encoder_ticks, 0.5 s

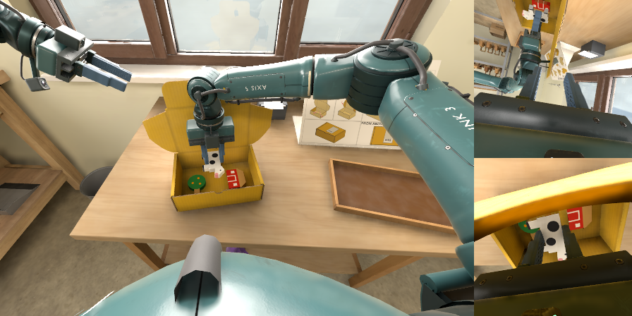R joints 96 10 -105 78 -80 78 -115, 490 0 865, -1 1 -100, 3 -100 -1, 31. L joints 102 47 -94 69 -32 76 -71, 556 179 1072, 1 -82 -57, 100 1 0, 39. Torso joints 328. Base. Head -8 46. Camera 109 -11 1257, 69 -10 -72, -14 -99 0
3146,2160,854,2937,1139,2932,734,31,3211,2582,975,2830,1679,2915,1242,39,328,0,0,2048,1957,2572

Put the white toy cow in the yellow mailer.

3076,2146,818,2912,1089,2872,735,21,3211,2583,975,2830,1679,2915,1243,39,328,0,0,2048,1957,2572
